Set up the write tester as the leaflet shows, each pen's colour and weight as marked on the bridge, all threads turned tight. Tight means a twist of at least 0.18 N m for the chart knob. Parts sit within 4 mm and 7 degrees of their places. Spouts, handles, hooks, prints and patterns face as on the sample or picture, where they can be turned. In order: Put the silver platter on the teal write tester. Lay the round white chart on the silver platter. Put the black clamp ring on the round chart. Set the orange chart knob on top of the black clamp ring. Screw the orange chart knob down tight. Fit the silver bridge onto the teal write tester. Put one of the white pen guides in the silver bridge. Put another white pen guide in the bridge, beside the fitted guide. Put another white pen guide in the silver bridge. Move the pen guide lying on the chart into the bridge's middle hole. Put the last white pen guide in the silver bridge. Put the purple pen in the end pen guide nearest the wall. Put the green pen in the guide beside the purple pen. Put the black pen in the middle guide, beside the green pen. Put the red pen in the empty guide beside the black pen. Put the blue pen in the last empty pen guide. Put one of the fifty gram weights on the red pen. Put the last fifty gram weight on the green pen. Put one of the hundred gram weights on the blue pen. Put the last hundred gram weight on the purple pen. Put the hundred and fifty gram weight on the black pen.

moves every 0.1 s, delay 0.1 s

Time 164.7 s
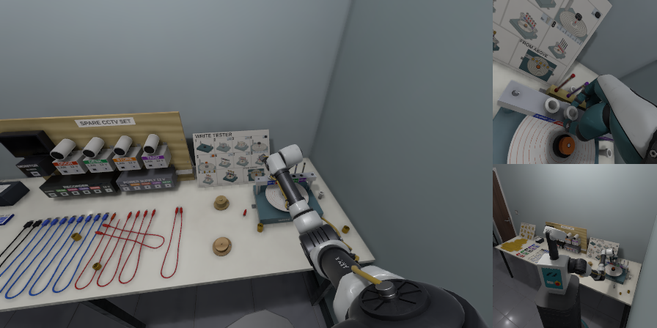C538 R541643410502600501506499600013t516528624i516567626m507545563r490543556l478542551e551615308

hold
Rm500499503r500498502l500499502
Rt499499500m500498507r500499504l501498503
Rm500498507r500498507l501498505
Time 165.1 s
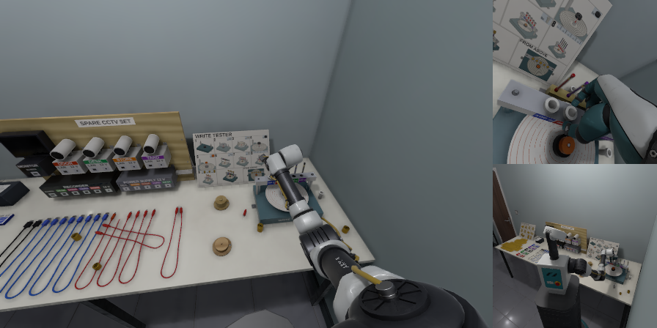C538 R541643410502600501506499600019t516524624i516570626m507545564r490542557l478541552e551615308

Rm500499507l500499503
R499493498501501500500t499498500i499502499m500500505r500500504l500500502
R500483497501502500500r500500502l500500502
R504477490500506500500r500500502
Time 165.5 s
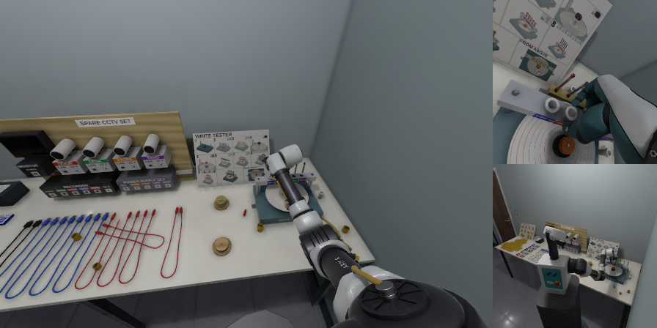C538 R541642410501600502507498600019t515523624i515571625m507543573r490541563l478540556e551615308

R514479477500511500500m499500501
R522491463500515500500r500500502l500500502
R528504455500518500500r500499501
R528514453499518501500r500499501
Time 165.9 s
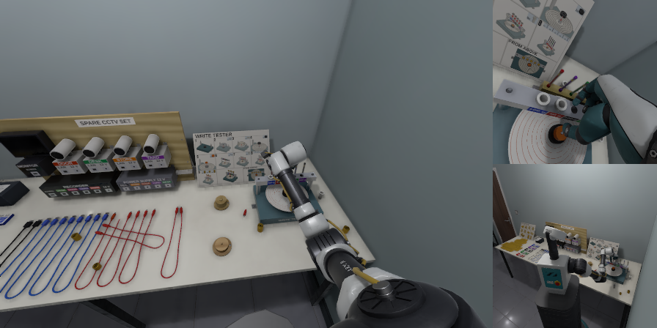C538 R547637401502600502521498598021t515522624i515572625m506543574r490541565l478539558e561618301

R528519453499519501500l501500501
R528519453499518500500
R527519453500518500500
R527519454500518500500
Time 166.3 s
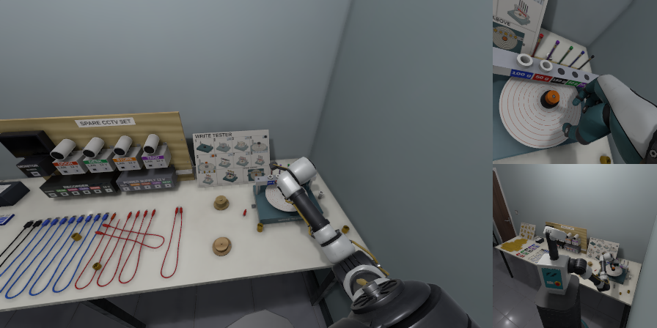C538 R557644384501600501544499590021t515522624i515572625m506543574r490540566l479539559e576621287

R528520453499519501500
R528520454499519501500
R528520454499518500500
R525522458499517500500
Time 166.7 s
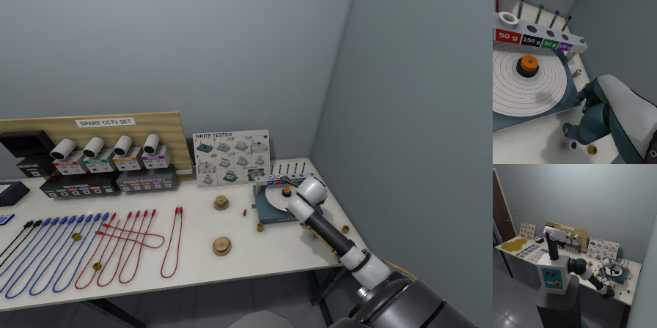C538 R568652366500600501565499576021t515522624i515572625m506543574r490540566l479539559e592615274

R520525466499516500500
R513526476500513501500
R506523487500510500500
R502516495
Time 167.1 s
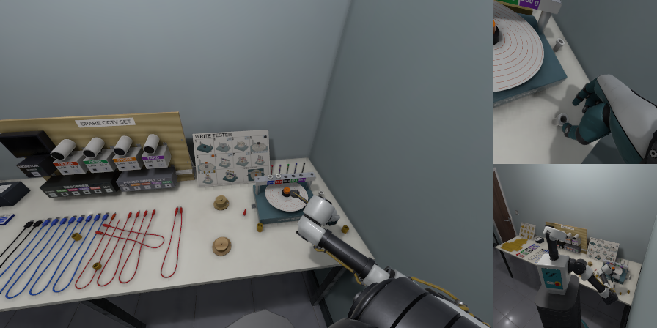C538 R575662354500600501578500562021t515522624i515572625m506543574r490540566l479539559e594614266

R499508499499503500500
hold
R499499501500500500500
hold
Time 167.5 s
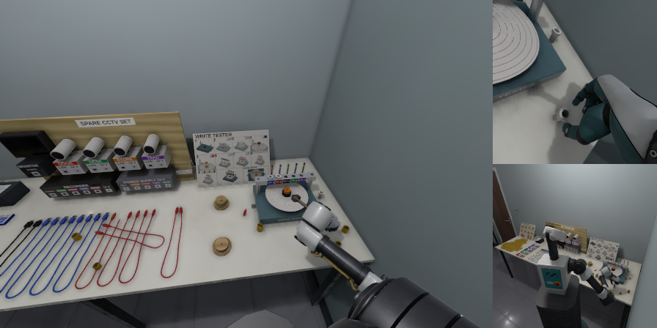C538 R576665353500600500581500559021t515522624i515572625m506543574r490540566l479539559e592616266

R499498500
R498499500
R499504501
R499510503
R499513503
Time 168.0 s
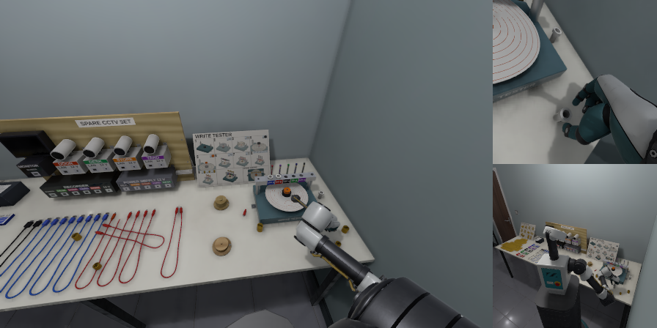C538 R576667354500600500580500559021t515522624i515572625m506543574r490540566l479539559e591618265

R499512502t500504500i500497500
R499508501t500505500
R499504500i500497500
Rt500504500i500497500
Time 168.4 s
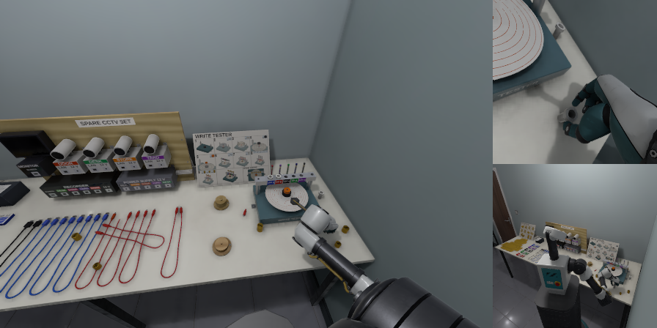C538 R576671354500600500580500559016t515526624i515570625m506543574r490540566l479539559e588620264

Rt500504500i500496500
hold
Rt500504500i500496500
Rt500501500i500499500
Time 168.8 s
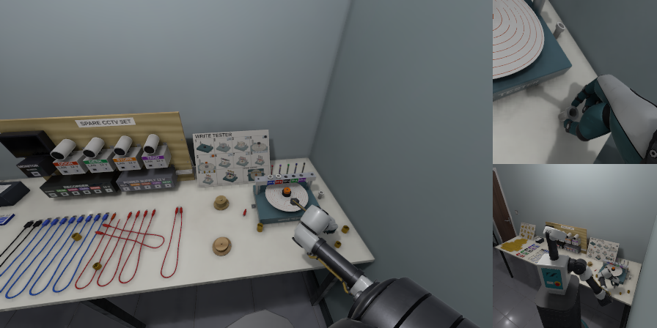C538 R576671354500600500580500559012t515529624i515568625m506543574r490540566l479539559e588620264

Rt501505499i501495499m500501499r500500499l500500499
Rt501509497i501491497m500500497r500500497l500500497
Rt501510497i501489497
Rt501510497m500500497r500500497
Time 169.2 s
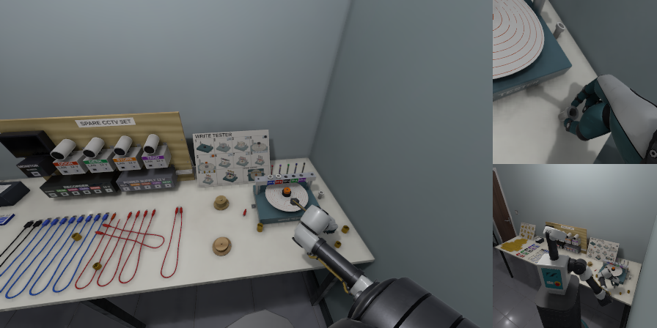C538 R576671354500600500580500559010t515530624i515566625m506543571r490540564l479540557e588620264

Rm500500497r500500497l501501498
Rm500500497l501501498
R498499501m500500497r500500497l501501498
Rm500500497r500500497l500500498
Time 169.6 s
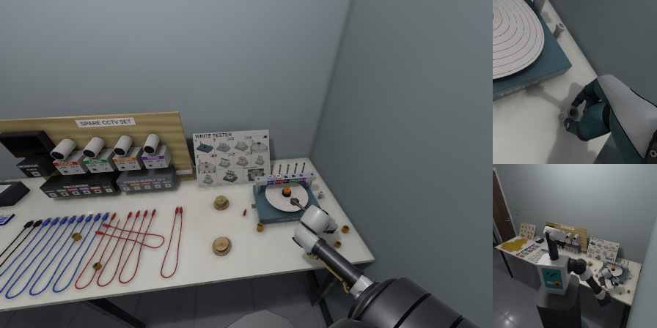C538 R576671354500600500580500559010t515530624i515566625m506543568r490540561l479540555e588620264

hold
Rm500500497r500501497l500500498
hold
hold
R498488501500499500500m500501499r499501499l500501499
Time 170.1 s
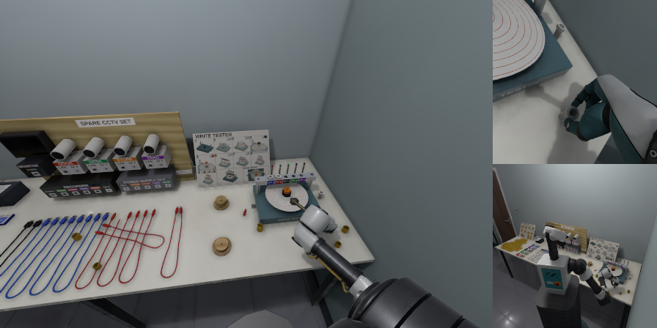C538 R576671355500600500580500559010t515530624i515566625m506543564r490541557l479541552e587621265

R497477504500497500500
R493464514500494500500
R489460524500492500500m500501499r500502499
R484460535500490500500
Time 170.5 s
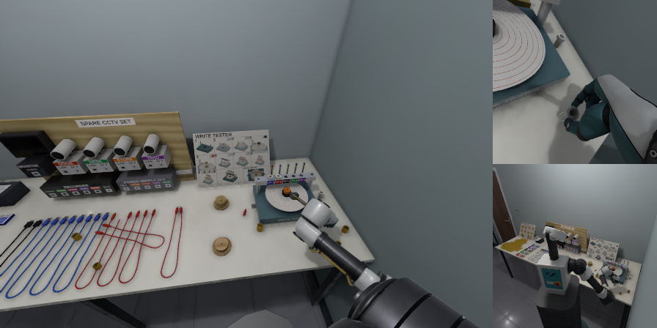C538 R574661359500600500576500564010t515530624i515566625m506544563r490542556l478542552e591616270

R481464541500489500500
R479468544500489500500
R478468545500489500500
R479468544500489499500
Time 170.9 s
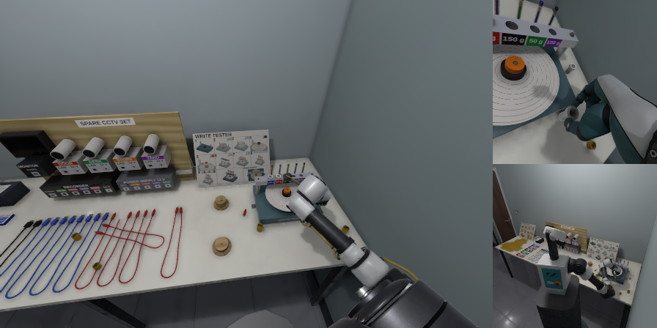C538 R567648375499600500566500575010t515530624i515566625m506545562r490543556l478542551e582618284

R479468544500489499500
R479468544501489500500
R479468544501489500500
R480468544501490500500
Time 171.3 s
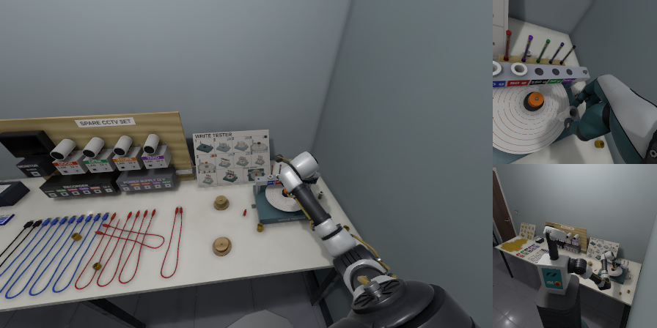C538 R560636392500600500555500584010t515530624i515566625m506545562r490543556l478542551e567618299

R480470542500490500500
R481477540501490500500
R483487535501491500500
R489500523501494500500
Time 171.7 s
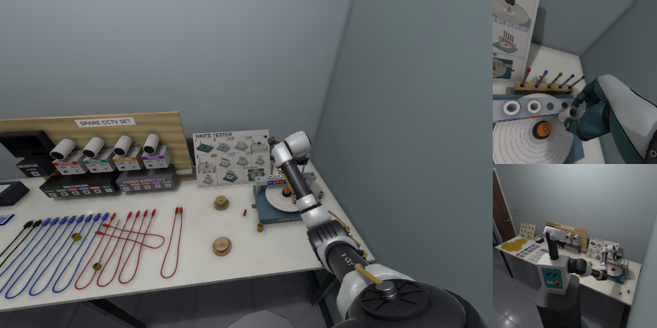C538 R553628408500600500543500590010t515530624i515566625m506545562r490543556l478542551e553611312

R494507511501496500500
R499508502
hold
hold
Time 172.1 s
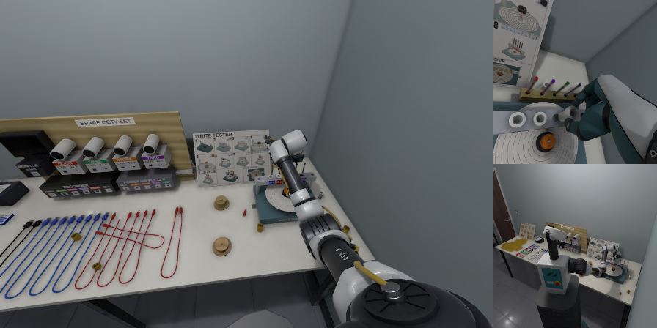C538 R551631411500600500540500592010t515530624i515566625m506545562r490543556l478542551e551610313

R499498498t500510498i502490498
hold
hold
hold
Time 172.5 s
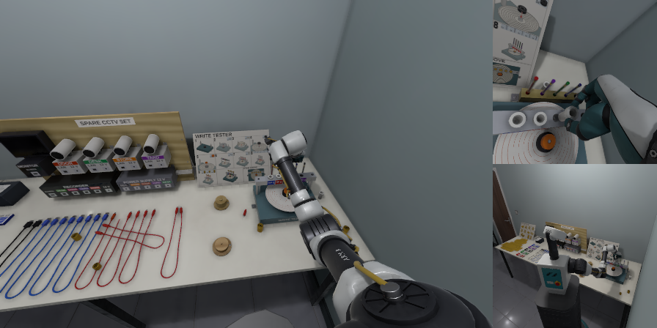C538 R551631411500600500540500592010t514530624i516566625m506545562r490543556l478542551e551610313

hold
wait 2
R500497497
R501497497
hold
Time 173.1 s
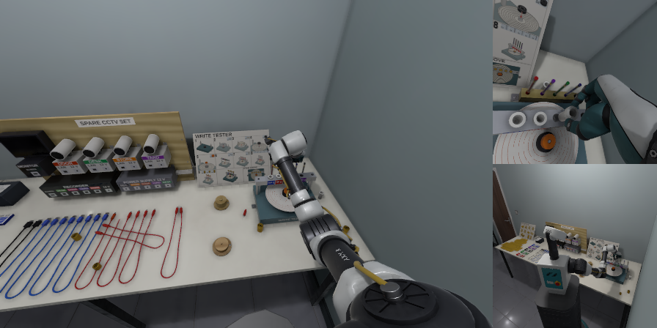C538 R551631411500600500540500592010t514530624i516566625m506545562r490543556l478542551e551610313

hold
hold
R496503500500500499500
R493508501t503510497
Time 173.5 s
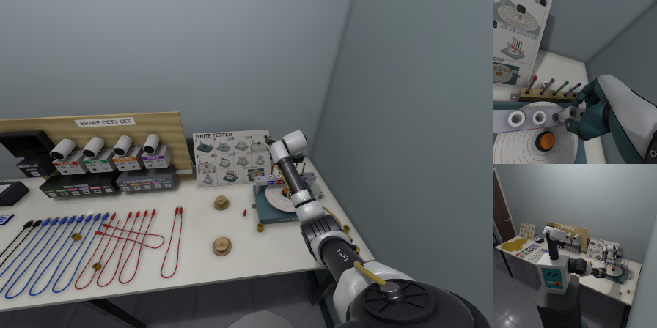C538 R551631411500600500540500592010t514530624i516566625m506545562r490543556l478542551e551610313

R493510500
R496509499
R499509498
R500511498
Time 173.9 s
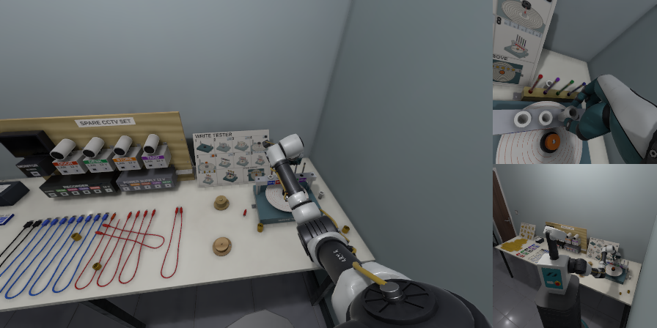C538 R550635411501600500540499592010t516531624i516566625m506545562r490543556l478542551e549611312

R500516498
R499520498
R499517499
R499509499t499503499i500497499l500500499
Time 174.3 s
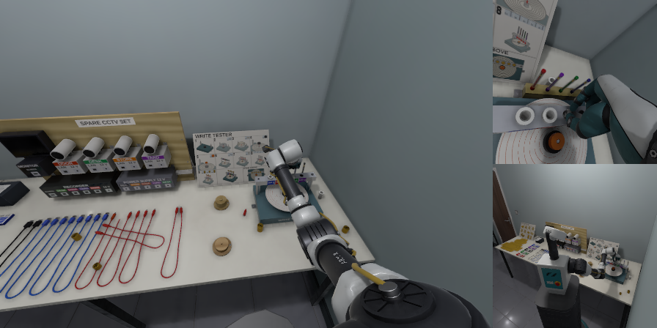C538 R550642411501600500540500592000t517539622i517557623m506545562r490543556l478542551e549613311

Rt498500501i499500501
R501501498t498498501i499502501m500500502r500500501l500500501
Rt498499501i499500501m500499503r500499502l501499502
Rt498501500i500499500m500499503r500499503
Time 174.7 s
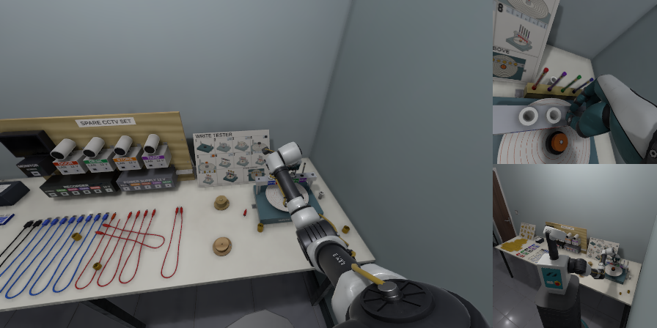C538 R550643412500600501540499592000t517539622i516558624m506545564r490543557l478541552e549613311

Rm500500503l501499502
R500498499500500500500i500498500m500500502
hold
Rt498502500
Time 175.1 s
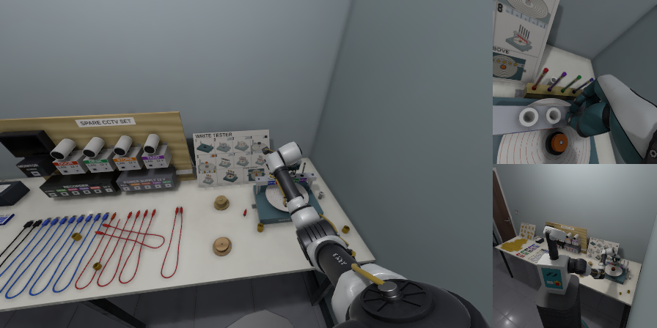C538 R550642412500600501540499592000t517539623i516557624m506544566r490542559l479540554e549613311

R500499498i500498499r500499501
hold
R501499497t498500500i500501500m500500502r500499501l500500501
R502500497t498492501i499507501m500499503r500499503l500499503
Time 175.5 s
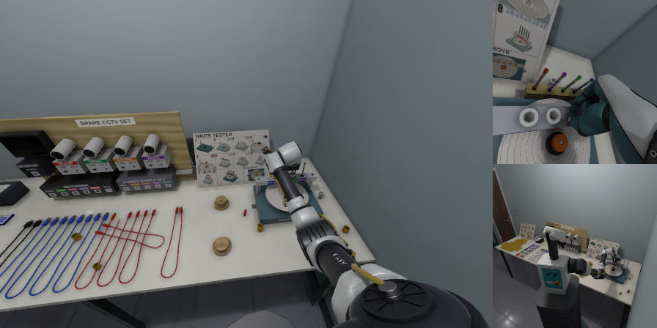C538 R550642412500600501540499592000t517540623i516557624m506544567r490541560l479540554e549613311

R502500497500500499500t498485501i499512501m500498504r500499505l500499504
Rt498484501i499513501m500498504l500500503
Rt499488501i499509501m500499503r500500504l500500502
Rt500495500l500500502
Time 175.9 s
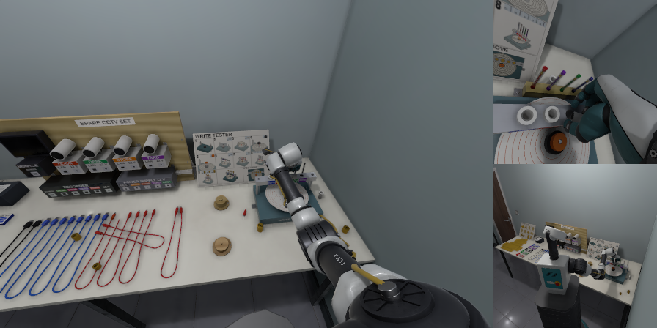C538 R550643411501600500540499592017t515524624i515570625m506542572r490540565l478540558e549614310

Ri500501500m500501501
Rm500501501l501500501
Rm500501501
Rt500499500m500501501
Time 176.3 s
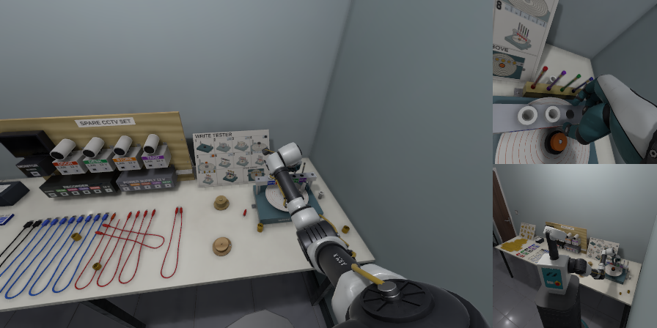C538 R550643411501600500540499592019t515523624i515571625m506543573r490540566l479539559e549614310

R501490499m500501501
R503480498
R518477497
R537486496500501500500
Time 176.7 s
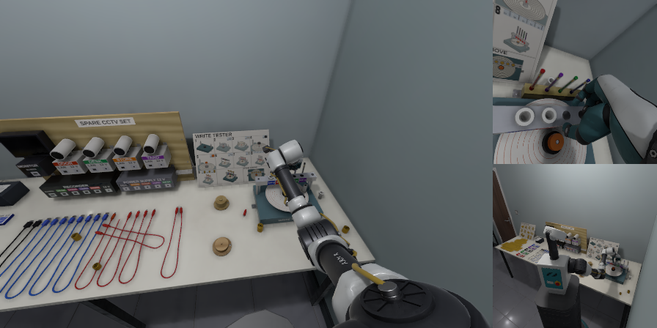C538 R552638411501600501540499592020t515522624i515571625m506543574r490540566l479539559e551612311

R554495494
R559499493
R559500493
R559500493
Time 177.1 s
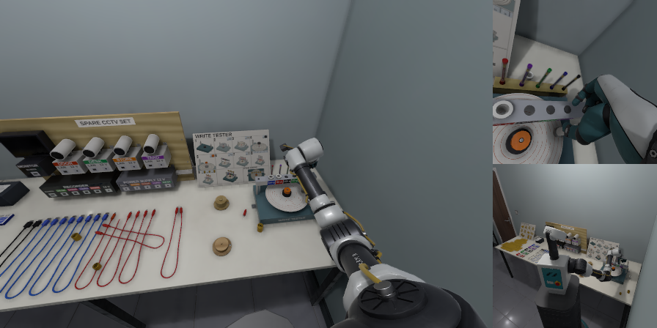C538 R573638409501600500541499591021t515522624i515571625m506543574r490540566l479539559e569609308

R557505494
R555511496500500501500
R545526498
R533540499
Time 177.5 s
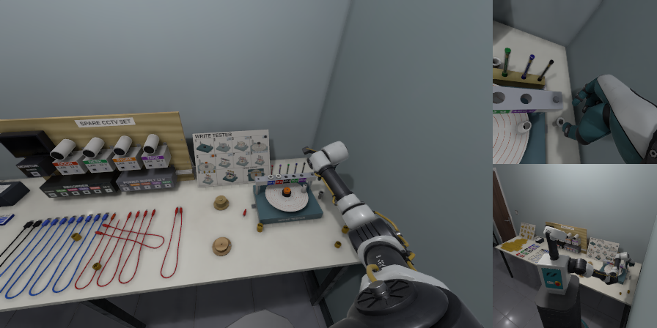C538 R594642408500600500541500591021t515522624i515571625m506543574r490540566l479539559e581603305

R517550499
R508548499
R502538499500499499500
R500527498
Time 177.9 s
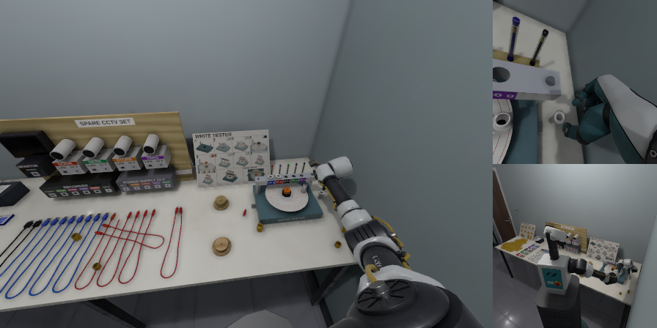C538 R599661408500600500540500591021t515522624i515571625m506543574r490540566l479539559e576606306

R499515498
R499505498
hold
hold
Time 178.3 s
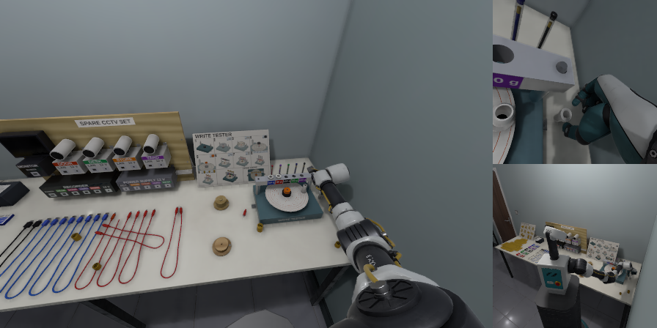C538 R599665408500600500540500592021t515522624i515571625m506543574r490540566l479539559e574607306

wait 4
R499504500
R499510501
R499513501
R499511500t500504500i500496500
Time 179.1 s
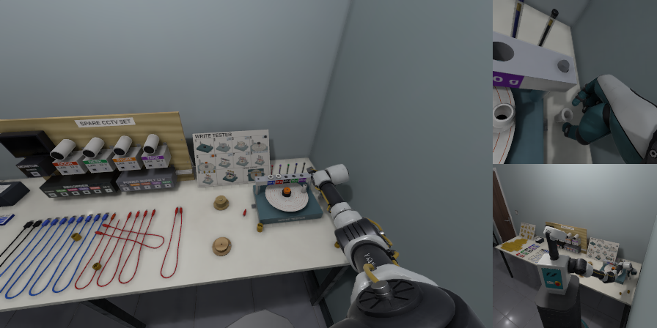C538 R599668409500600500540500592021t515522624i515571625m506543574r490540566l479539559e571607309

R499507498
R499502498i500496500
R500499498t500503500i500496500
Rt500503500i500496500
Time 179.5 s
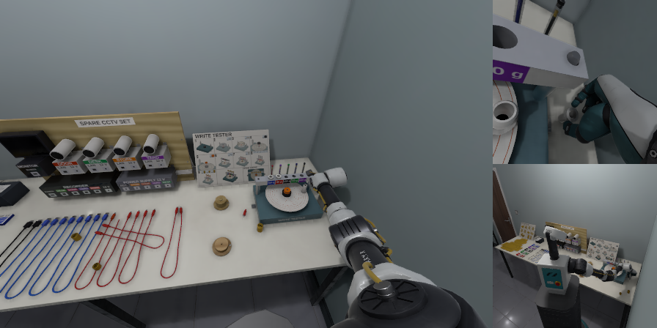C538 R599671409500600500540500592015t515526624i515568625m506543574r490540566l479539559e569607310

Rt500503500i500496500
Rt500501500i500498500
Rt500503499i500496499r500500499
Rt500507498i501492497m500500498r500500497l500500498
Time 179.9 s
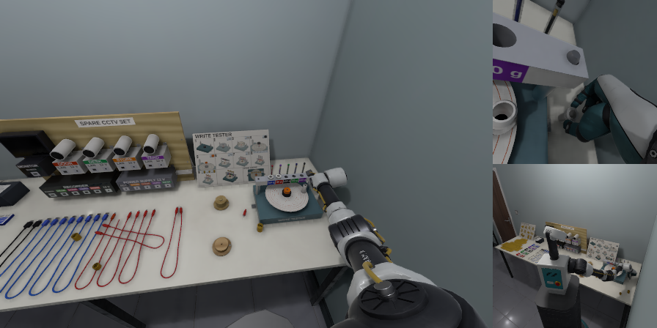C538 R599671409500600500540500592012t515527624i515565626m506543574r490540566l479539559e569606310

Rt501511498i502489497m500500497
Rm500500497r500500497l501500497
Rt501511498i501491498m500500497r500500497
R499491498m500500497r500500497l501500498
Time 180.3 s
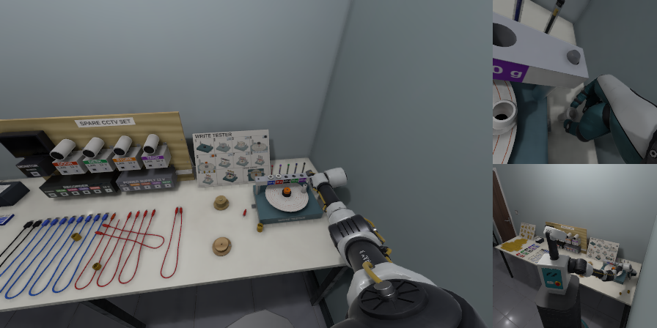C538 R599671409500600500540500592011t515528624i516564625m506544571r490540563l479539556e569606310

R499479498500499500500t501510497i501490497m500500497r500500497l500500498
R499462497501497500500m500500497r500500497l500500498
R496447496501495500500
R488441492500494500500m500500497r500501497l500501498
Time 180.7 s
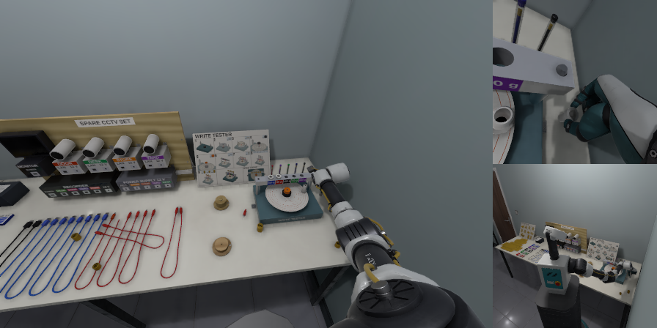C538 R599660409501600501537499593011t515528624i516564625m507544567r491540559l479540554e576606305

R477443487500494501500
R466451485499494501500m500500497l500501498
R457457489499495500500
R451460498499495500500m500501498r499501499l500501499
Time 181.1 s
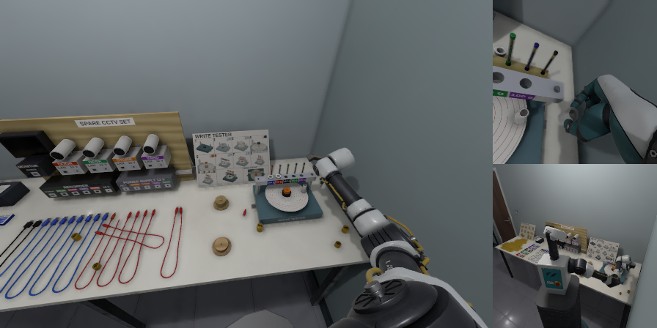C538 R588641405501600500530500595011t515528624i516564625m507544564r491541557l479541552e586603301

R447464509500496501500
R448470516500496501500
R449477518500497500500r500501499
R458487514
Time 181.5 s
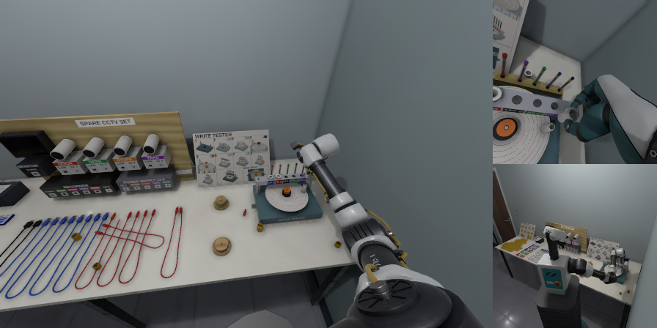C538 R569630409500600500525500597011t515528624i516564625m507545563r490542556l478542551e571606309

R471499509500498500500
R486505504
R495504500
hold
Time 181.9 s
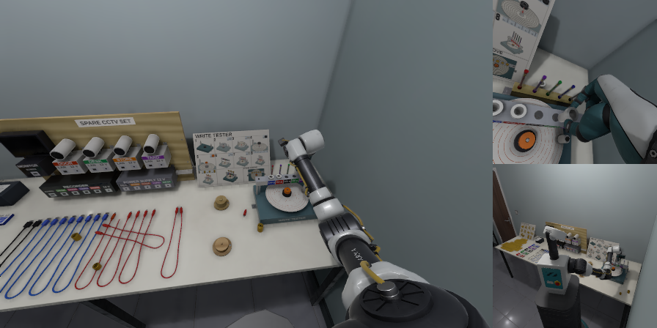C538 R561630412500600500523500597011t515528624i516564625m507545563r490542556l478542551e563607312

hold
hold
hold
hold
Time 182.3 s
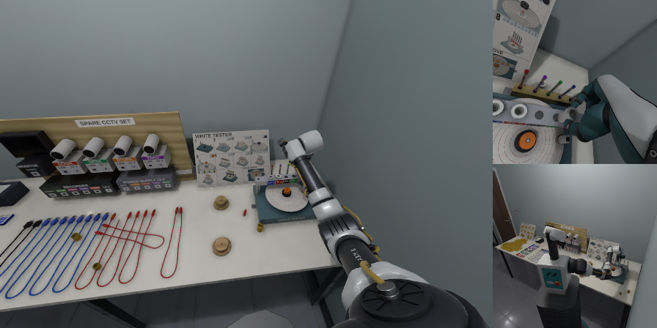C538 R561631412500600500523500597011t515528624i516564625m507545563r490542556l478542551e563608312

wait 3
R500498499
hold
hold
R500498498
hold
hold
